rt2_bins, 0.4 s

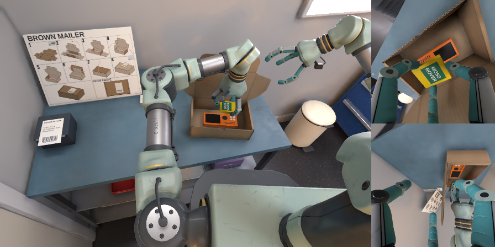R 631 -169 1040, 16 63 -76, -85 48 22, 100, tips 0 -58 147, 50 29 147, -50 29 147. L 524 11 924, 0 1 -100, 8 100 1, 61, tips 0 36 146, 35 -19 146, -34 -20 146. Base. Camera -24 192 1544, 59 -2 -81, 2 -100 4

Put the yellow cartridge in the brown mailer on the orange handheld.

0 128 128 128 128 128 128 75 128 128 128 128 128 128 128 128 128 128 115 78 127 129 133 172 128 128 128 128 128 128 128 128 128 128 128 128
